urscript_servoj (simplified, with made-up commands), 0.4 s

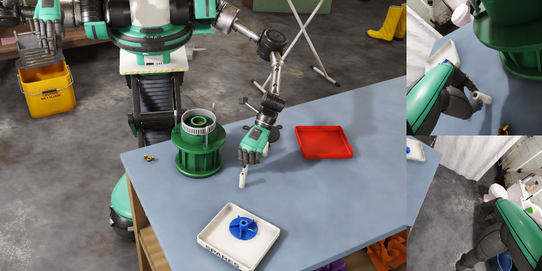R joints 127 82 -75 127 -85 98 -135, 362 -282 1239, 0 0 -100, 100 0 0, 96, tips 15 -12 123, 21 106 124, 4 106 125, -13 107 122, -28 104 102. L joints 61 55 -63 78 93 -52 -34, 580 281 874, 0 -1 -100, -70 71 -1, 3, tips 15 -34 124, 16 -60 125, 7 -45 63, -10 -43 56, -22 -42 51. Torso joints 281. Base. Camera 1574 -8 1782, -78 11 -61, 13 99 1
right: servoj([2.2191, 1.4344, -1.3150, 2.2174, -1.4749, 1.7156, -2.3530])
right: rq_move(0)
right: set_thumb([0.015, -0.012, 0.123])
right: set_index([0.021, 0.106, 0.124])
right: set_middle([0.004, 0.106, 0.125])
right: set_ring([-0.013, 0.107, 0.122])
right: set_little([-0.028, 0.104, 0.102])
left: servoj([1.0719, 0.9631, -1.1044, 1.3535, 1.6200, -0.9058, -0.5997])
left: rq_move(247)
left: set_thumb([0.015, -0.034, 0.124])
left: set_index([0.016, -0.060, 0.125])
left: set_middle([0.007, -0.045, 0.063])
left: set_ring([-0.010, -0.043, 0.056])
left: set_little([-0.022, -0.042, 0.051])
set_torso([0.281])
set_base([0.000, 0.000, 0.0000])

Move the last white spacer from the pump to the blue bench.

left: rq_move(234)
left: set_thumb([0.015, -0.031, 0.124])
left: set_index([0.016, -0.063, 0.126])
left: set_middle([0.007, -0.044, 0.063])
left: set_ring([-0.010, -0.042, 0.057])
left: set_little([-0.021, -0.041, 0.051])
set_base([0.000, 0.000, 0.0001])
